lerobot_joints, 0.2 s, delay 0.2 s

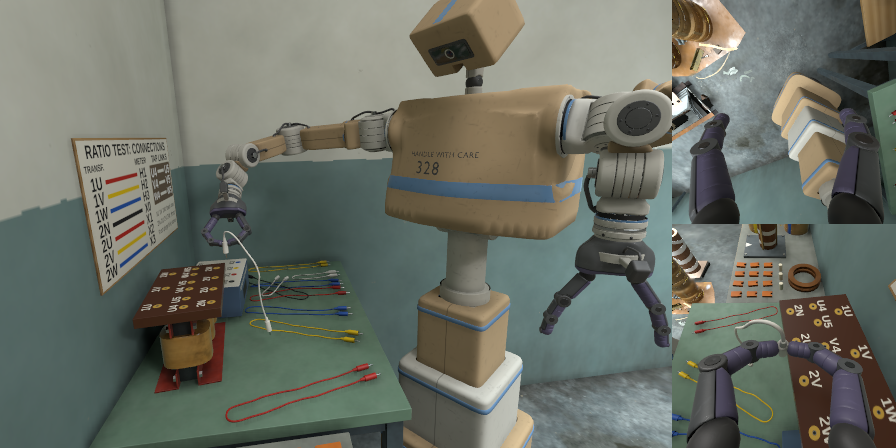R joints 82 79 -93 91 -36 26 152, 464 -400 277, 49 58 -65, 76 -65 0, 7, tips 0 -13 130, 0 11 131. L joints 120 56 -128 141 -69 1 -72, 251 330 236, 0 0 -100, 47 -88 0, 126, tips 0 75 146, 0 -74 147. Torso joints 584. Base. Camera 880 400 531, -69 -69 -23, -70 71 -3
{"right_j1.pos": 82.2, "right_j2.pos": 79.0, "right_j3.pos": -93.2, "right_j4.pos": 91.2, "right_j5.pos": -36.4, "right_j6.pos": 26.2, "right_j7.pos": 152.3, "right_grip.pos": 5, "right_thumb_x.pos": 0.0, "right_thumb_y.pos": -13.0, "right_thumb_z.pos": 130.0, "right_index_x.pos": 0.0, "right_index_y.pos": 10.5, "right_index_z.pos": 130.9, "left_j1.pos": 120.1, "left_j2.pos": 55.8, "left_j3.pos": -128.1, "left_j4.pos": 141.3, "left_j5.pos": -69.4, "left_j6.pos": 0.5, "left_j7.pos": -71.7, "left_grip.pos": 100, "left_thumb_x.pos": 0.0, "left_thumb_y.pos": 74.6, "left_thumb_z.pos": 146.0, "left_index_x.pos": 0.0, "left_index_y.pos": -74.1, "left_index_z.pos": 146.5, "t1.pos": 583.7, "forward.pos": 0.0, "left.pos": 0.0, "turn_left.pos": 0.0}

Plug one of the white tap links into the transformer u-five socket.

{"right_j1.pos": 82.0, "right_j2.pos": 67.2, "right_j3.pos": -93.5, "right_j4.pos": 71.5, "right_j5.pos": -38.4, "right_j6.pos": 32.8, "right_j7.pos": 147.7, "right_grip.pos": 0, "right_thumb_x.pos": 0.0, "right_thumb_y.pos": -4.0, "right_thumb_z.pos": 125.0, "right_index_x.pos": 0.0, "right_index_y.pos": -3.5, "right_index_z.pos": 121.9, "left_j1.pos": 120.2, "left_j2.pos": 55.8, "left_j3.pos": -128.2, "left_j4.pos": 141.4, "left_j5.pos": -69.5, "left_j6.pos": 0.5, "left_j7.pos": -71.6, "left_grip.pos": 100, "left_thumb_x.pos": 0.0, "left_thumb_y.pos": 74.6, "left_thumb_z.pos": 146.0, "left_index_x.pos": 0.0, "left_index_y.pos": -74.1, "left_index_z.pos": 146.5, "t1.pos": 583.7, "forward.pos": 0.1, "left.pos": -0.1, "turn_left.pos": 0.0}
